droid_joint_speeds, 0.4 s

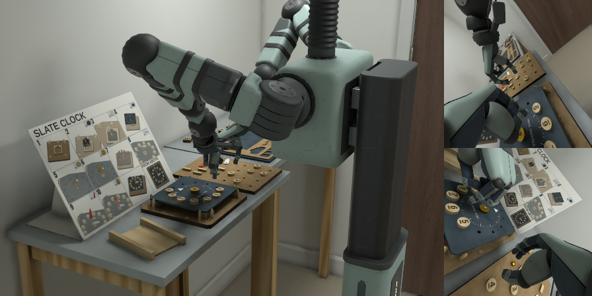R joints 124 42 27 141 24 42 -37, 382 -173 89, -1 0 -100, 95 32 -1, 30, tips 13 18 105, 19 60 105, 6 60 105, -9 33 55. L joints 113 15 49 125 18 20 -63, 354 -40 94, 1 0 -100, -34 94 0, 0, tips 18 -37 67, 15 -40 104, 5 -36 62, -8 -34 55. Torso joints 769. Base. Camera -424 1337 741, 45 -83 -34, -88 -48 0

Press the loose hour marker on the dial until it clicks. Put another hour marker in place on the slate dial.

[0.06, 0.69, -0.35, -0.40, -0.37, -0.48, -1.06, 0.63, -0.003, 0.000, 0.000, 0.000, 0.000, 0.000, 0.000, 0.000, 0.000, 0.000, 0.000, 0.000, -0.08, -0.16, 0.03, -0.09, 0.01, 0.07, 0.07, 1.00, 0.000, 0.000, 0.000, 0.000, 0.000, 0.000, 0.000, 0.000, 0.000, 0.000, 0.000, 0.000, 0.000, 0.000, 0.000, 0.000]
